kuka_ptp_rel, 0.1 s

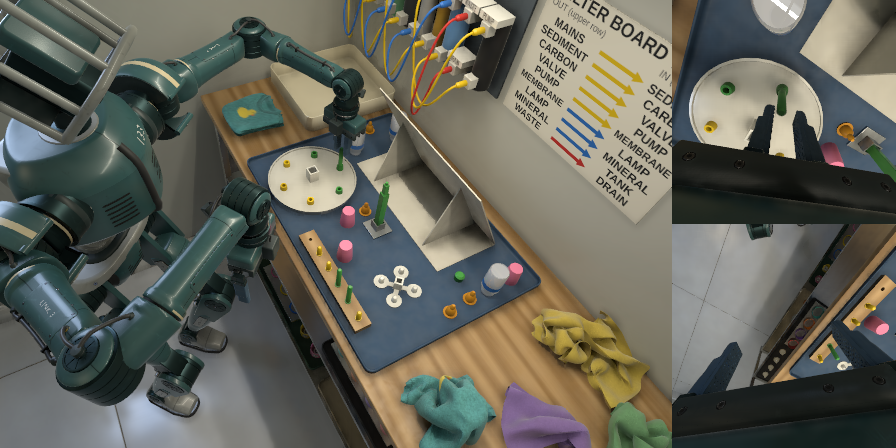R joints 105 30 -86 104 -74 98 -104, 408 -82 1095, 0 0 -100, 0 100 0, 110. L joints 89 74 -91 94 90 -88 -96, 445 433 961, 0 -1 -100, 90 -45 0, 24. Torso joints 405. Base. Camera 640 -503 1877, -12 59 -80, 96 27 6

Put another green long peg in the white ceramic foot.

R: PTP_REL {A1 0.20, A2 -0.05, A3 0.14, A4 -0.16, A5 0.21, A6 0.21, A7 -0.04}
L: PTP_REL {A1 1.93, A2 -1.93, A3 -0.71, A4 1.01, A5 0.69, A6 -0.73, A7 1.79}
L: GRIP(29.9)
SET_torso({t1 -2.1})
